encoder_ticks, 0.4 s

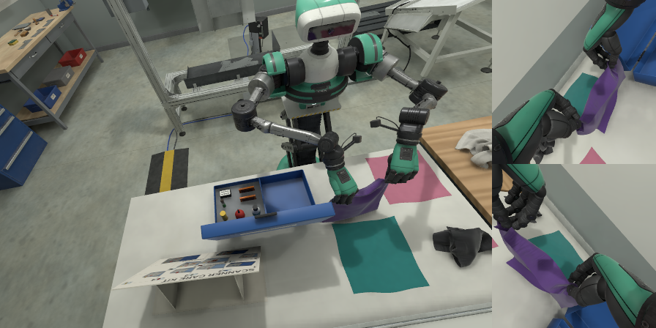R joints 98 35 -89 88 -111 64 -140, 610 -80 1039, 1 -1 -100, 95 30 0, 0, tips 16 41 123, 22 53 126, 4 52 125, -13 48 122, -27 49 110. L joints 78 36 -58 95 59 -78 27, 582 88 1059, 1 -1 -100, -91 40 -1, 0, tips 17 -43 124, 20 -56 125, 7 -48 126, -12 -47 122, -28 -49 109. Torso joints 279. Base. Camera 974 -364 1781, -62 -4 -78, 12 98 -14
3166,2450,1041,3046,788,2774,451,0,16,41,123,22,53,126,4,52,125,-13,48,122,-27,49,110,2931,2453,1385,3124,2723,1157,2355,0,17,-43,124,20,-56,125,7,-48,126,-12,-47,122,-28,-49,109,279,0,0,2048

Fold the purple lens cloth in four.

3158,2488,1004,3127,750,2752,515,0,17,54,118,20,43,122,5,49,123,-13,48,122,-27,49,110,2872,2507,1378,3232,2695,1171,2410,0,20,-77,106,20,-38,117,5,-37,120,-12,-48,122,-28,-49,109,278,0,0,2048
